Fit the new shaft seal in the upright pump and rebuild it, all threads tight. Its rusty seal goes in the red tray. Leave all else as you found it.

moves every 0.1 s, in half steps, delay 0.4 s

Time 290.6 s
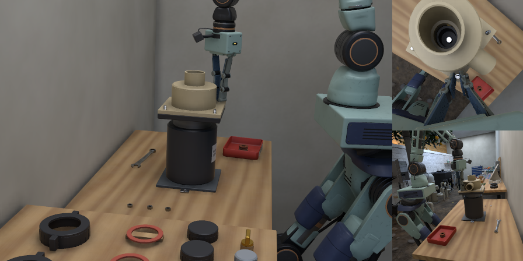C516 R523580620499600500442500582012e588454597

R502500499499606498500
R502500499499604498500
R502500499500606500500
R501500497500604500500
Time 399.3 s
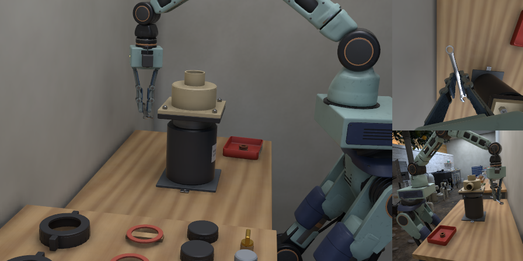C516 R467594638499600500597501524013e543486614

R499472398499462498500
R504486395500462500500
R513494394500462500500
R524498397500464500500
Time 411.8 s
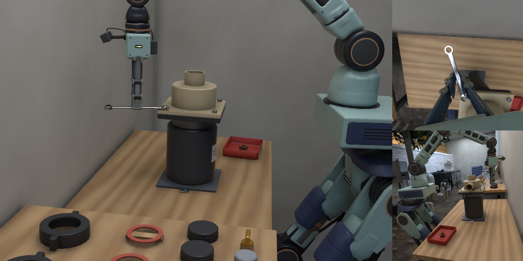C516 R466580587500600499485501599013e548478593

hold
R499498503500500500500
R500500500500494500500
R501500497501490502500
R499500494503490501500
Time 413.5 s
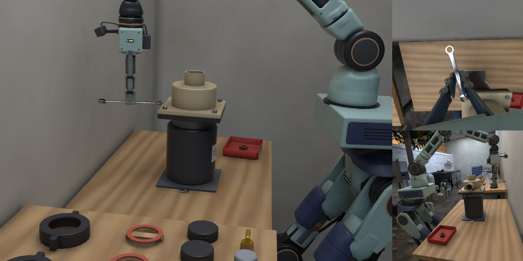C516 R462577588499600500492500600013e546480592

R505504602500528500500
R518504604501528502500
R527502596501526502500
R533504585500524500500
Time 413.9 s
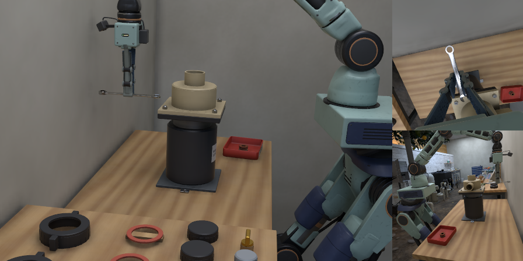C516 R459576605500600500511500599013e544482598

R524508560500520500500
R514508536502516499500
R505506513502510499500
R502502503
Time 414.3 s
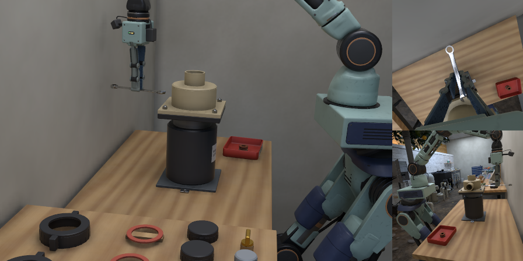C516 R464576626499600500531501595013e546481606

hold
hold
R505510497
R510518497
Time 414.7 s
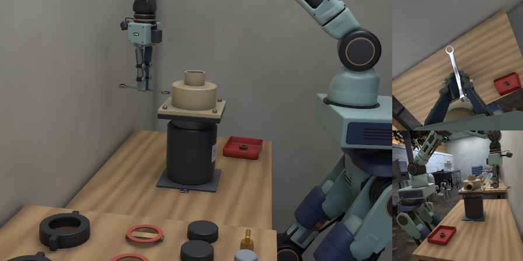C516 R467578633499600500541500591013e547480609

R508514498
hold
R502500499
hold
hold
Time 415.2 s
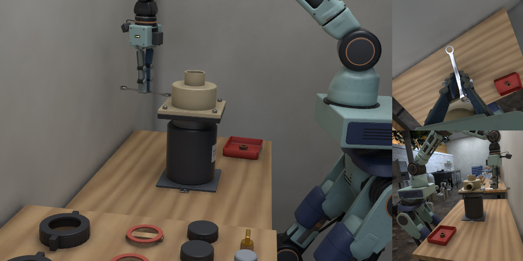C516 R468580633499600500541500591013e547480609

R507500500
R515500498
R520498498499500498500
R518498499499502498500
R512500504499508498500
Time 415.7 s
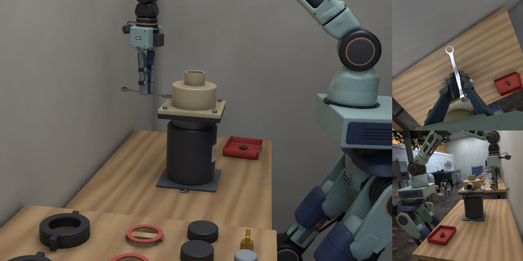C516 R468581633499600500541500591013e547480609

R509500511500518500500
R509500515500528500500
R511500519500534500500
R514500520500536500500
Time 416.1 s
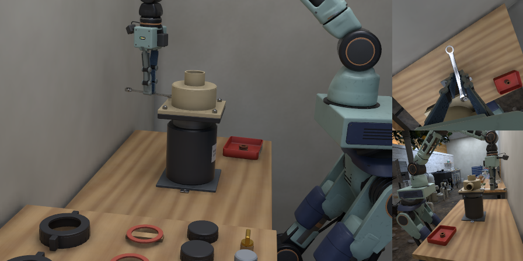C516 R472581632500600500541500591013e550477608

R517500520502538499500
R519500519502538499500
R520500518501538497500
R521500515501538497500
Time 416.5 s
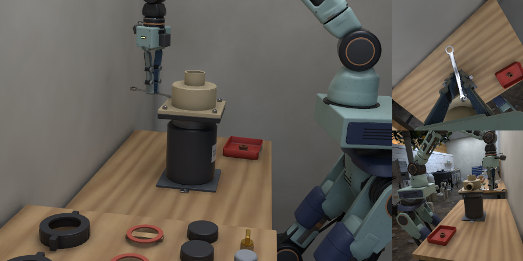C516 R474581635500600499557501582013e550477609

R523500514501538497500
R524500513499540498500
R526500512499540498500
R528500511501540497500
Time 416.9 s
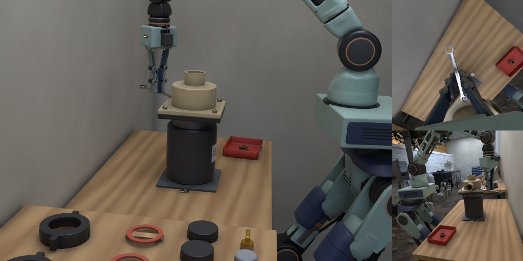C516 R477581640499600499578501563013e552475608

R528500509501540497500
R528500509501540497500
R527500507501538497500
R524500504501532497500
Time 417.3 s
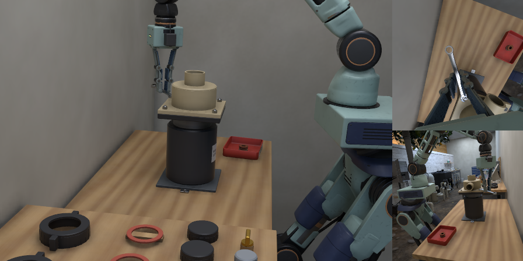C516 R481581642499600499592501539013e554473607

R520500502501524497500
hold
hold
R507500500
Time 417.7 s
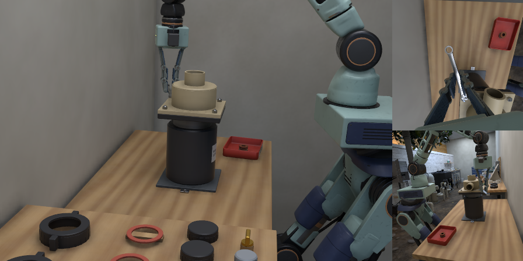C516 R486581644499600499599501513013e556471606

hold
hold
R504500500499498498500
R500500500499492498500
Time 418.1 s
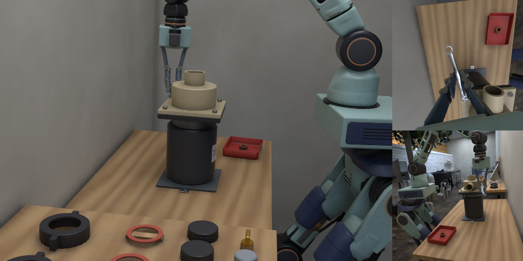C516 R488581644499600500600501504013e557470605

R497500499501490497500
R493500500501490497500
R491500505500492500500
R492500514
R492498519
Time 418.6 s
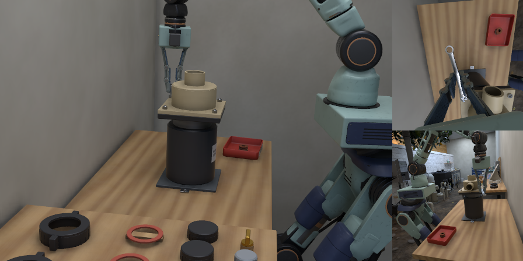C516 R488581644499600500600501507013e556471605

R493498516
R496488509
R498474504
R503456501500504500500
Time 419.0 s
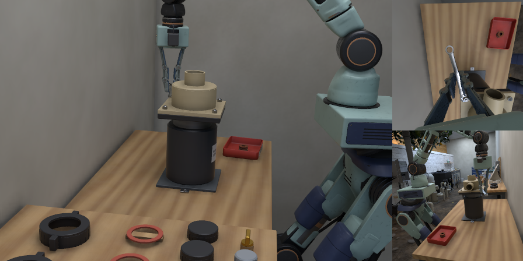C516 R486581646500600500599500511013e555472606

R509442499500508500500
R524432497500510500500
R543428498500514500500
R566440498499516498500
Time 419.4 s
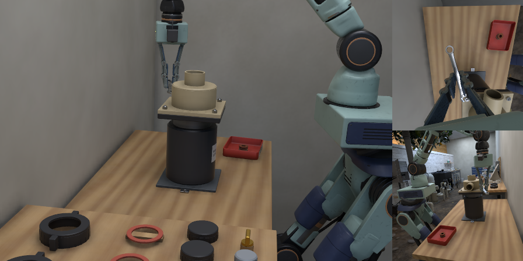C516 R486577648500600500599501510013e555472607

R586460495499514498500
R596482493499514498500
R601500493499514498500
R596522493499516498500
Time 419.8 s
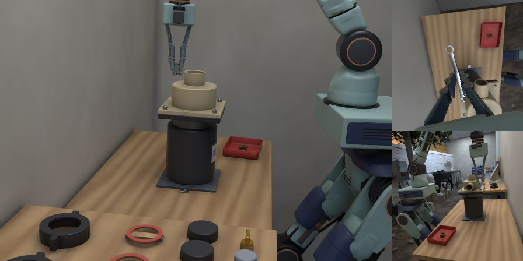C516 R493562647499600500600501501013e563466605

R587540494501516497500
R570560495501514497500
R545570497499512498500
R525566499499512498500
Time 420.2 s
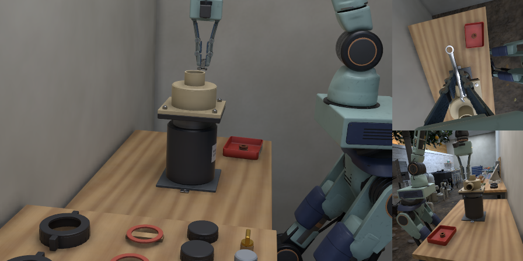C516 R513560646499600499600501491013e580457602

R512550500500508500500
R504528500
hold
hold
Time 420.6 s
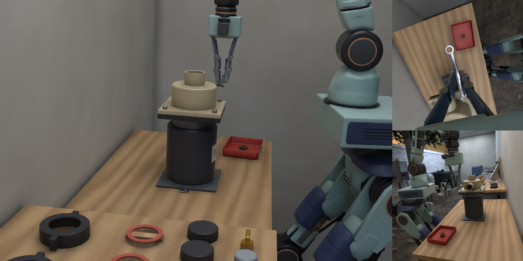C516 R526573645500600499598500480013e586455601

hold
hold
R497510495500502500500
R497518490
R498514492
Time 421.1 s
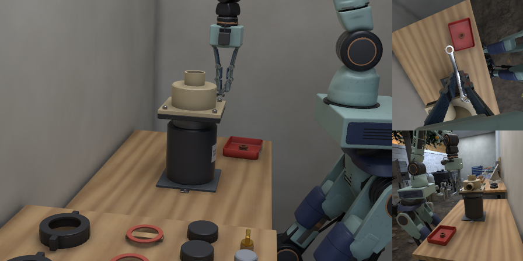C516 R527578645500600499597500478013e583456602

hold
hold
hold
R501498495
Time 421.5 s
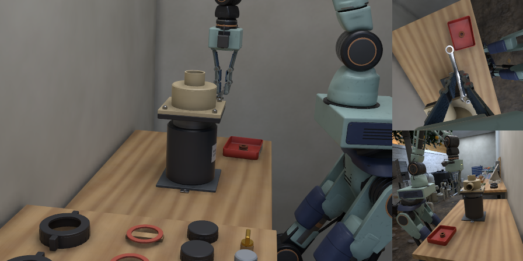C516 R527581644500600499597500477013e582456602

R504498491
R504500488
R501500486500500500500
R499500487
R500500488
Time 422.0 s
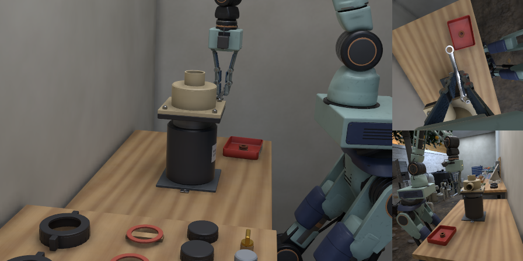C516 R527581643500600499597500477013e582456602

R507500491500508500500
R513498495500518500500
R517498494500528500500
R521498492500532500500
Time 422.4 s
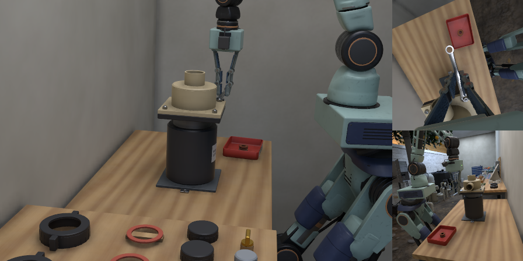C516 R527581640500600500597500477013e583455601

R523500491498536501500
R523500488497538499500
R522500487499538498500
R521498485499538498500
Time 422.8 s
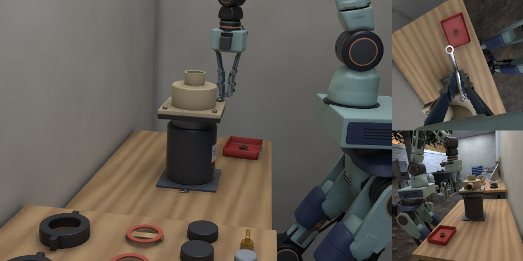C516 R530581639500600500594501465013e585455600

R520498483497538499500
R519498481497540499500
R518498480497540499500
R517498478497540499500
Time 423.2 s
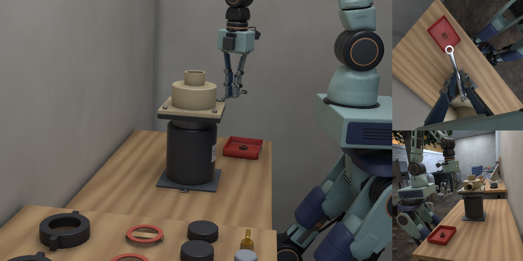C516 R534581636499600501580501440013e590453599

R516500476497540499500
R513500476497538499500
R513500476497538499500
R511500475497536499500
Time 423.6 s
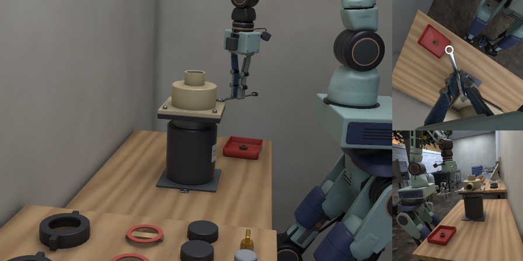C516 R538581633499600501561501421013e595452598

R508500479497532499500
R506500483497524499500
hold
R502500492
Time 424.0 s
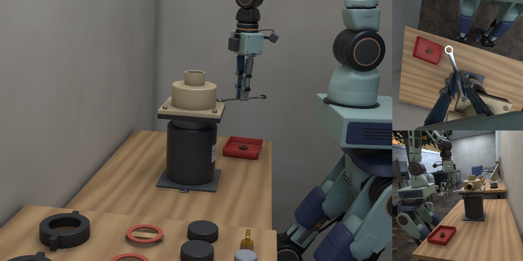C516 R541581629499600501537501407013e599451597

R501500495497504499500
hold
hold
R501498497497498499500
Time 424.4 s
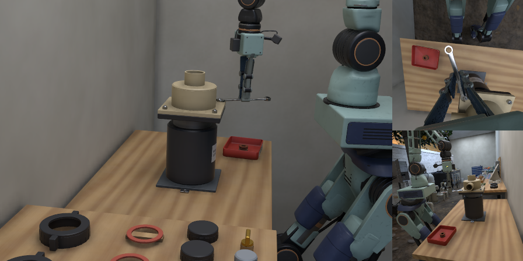C516 R542581626500600501522501403013e601451597

R500498500497494499500
R498498504498490501500
R499500505500490500500
R505500509500492500500
R513500511
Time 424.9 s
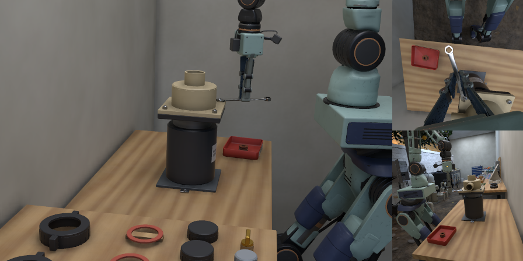C516 R542581626500600501523501403013e600451597

R516498511
R515498510
R509488507
R502476503
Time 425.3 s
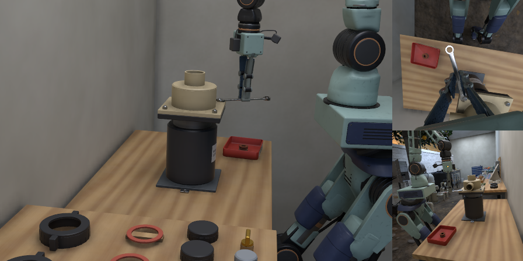C516 R542581627500600500528500404013e600451597

R498458501
R495444503
R488432512
R477428521
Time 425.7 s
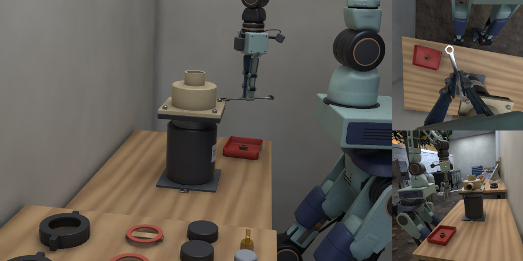C516 R545580629500600500529500404013e603451598

R467446534
R458468542
R448496553
R443518560
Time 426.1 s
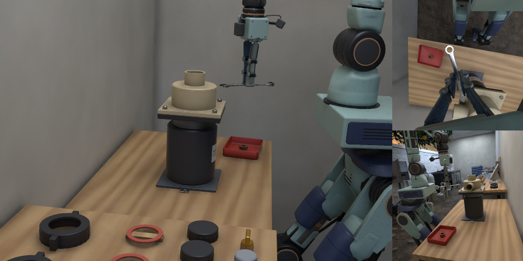C516 R544568630500600500529500404013e611450599

R436536564
R432546562501496502500
R430552554501486502500
R424556548502478503500
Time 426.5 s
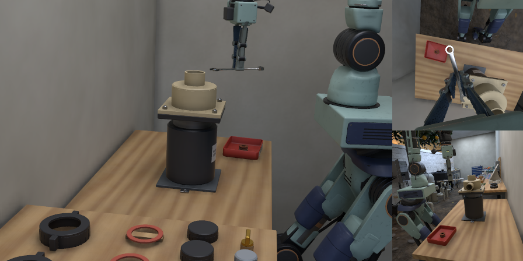C516 R536560639500600499529499404013e602451599

R420558534502472503500
R416558523501468502500
R413558506501468502500
R413558494502468503500
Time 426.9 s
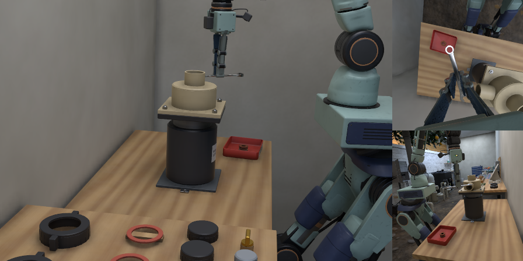C516 R521570652501600499533499406013e578458601

R414554482502468503500
R415552472501470502500
R419556467501470502500
R423564465501468502500
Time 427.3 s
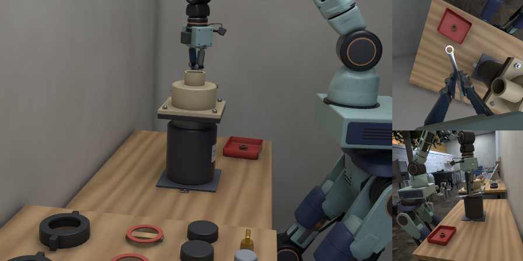C516 R503583658501600499553499415013e559469607

R432572469499468503500
R439578472499468503500
R449588477499468503500
R461592482501470502500
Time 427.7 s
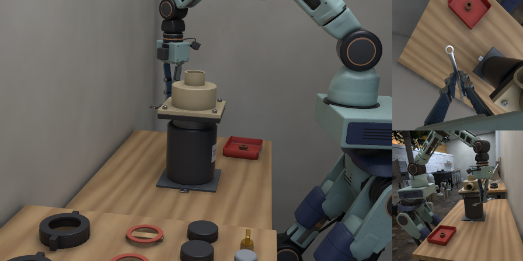C516 R485595653501600500571499430013e546481608

R472594489501470502500
R480592491499470503500
R491576496499476503500
R496556498501484502500
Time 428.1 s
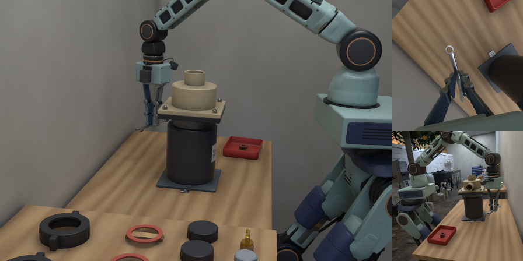C516 R472612647501600500586499449013e536495610

R499538498500492500500
R499526498
R500512500
R500502500501500502500
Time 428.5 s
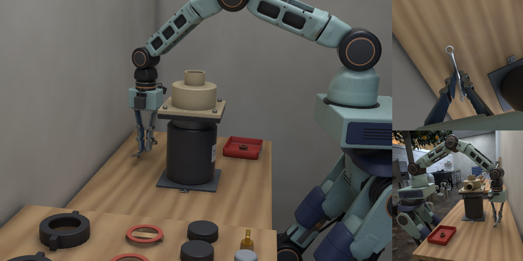C516 R467632645500600500595500468013e530509613

hold
hold
hold
R500500500500500500513
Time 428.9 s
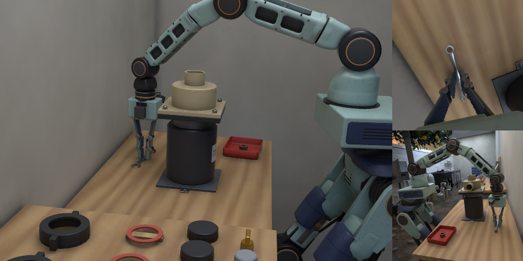C516 R467637645500600500596500471013e529513614

hold
hold
hold
R503500501
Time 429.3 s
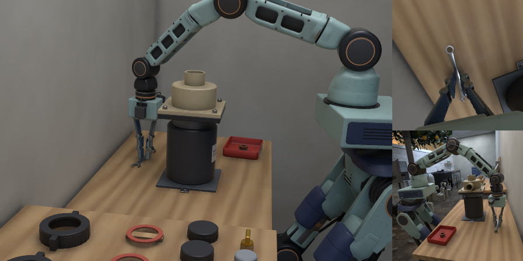C516 R467637645500600500596500471013e529513614

R503492501
R500478500500500500540
R500460500500500500540
R505446497500500500540
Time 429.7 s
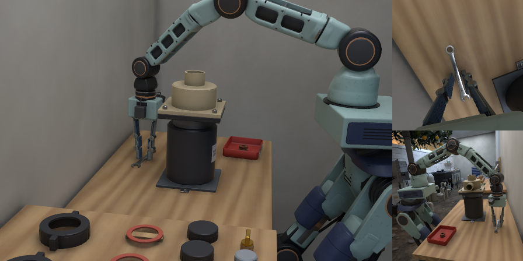C516 R467637645499600500596501471025e529513614

R513428495500500500540
R521416492500500500533
R530412491
R535420488
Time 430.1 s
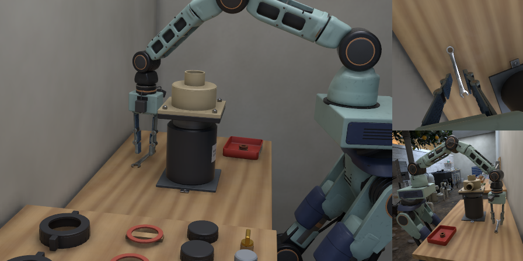C516 R467631645499600500596501471041e530509613

R532436490
R521454492
R510478497
hold
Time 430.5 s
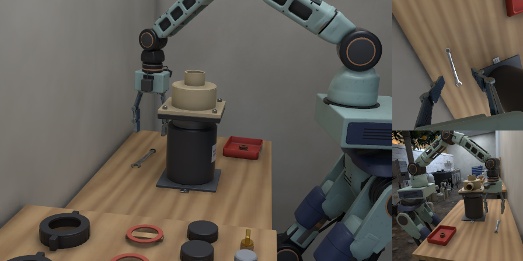C516 R473613643499600500596501471080e536495610

hold
R500500500
hold
hold
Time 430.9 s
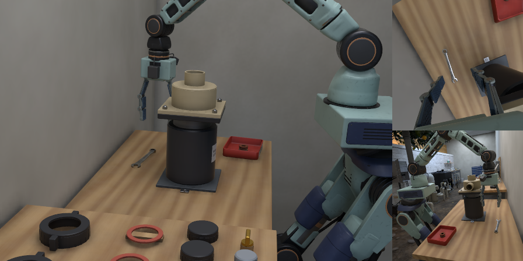C516 R477605642499600500596501471080e542486608

hold
hold
hold
hold
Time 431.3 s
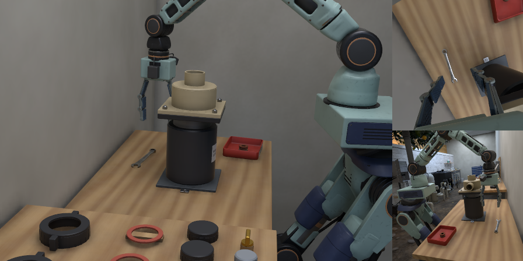C516 R477605642499600500596501471080e542486608

hold
hold
hold
hold
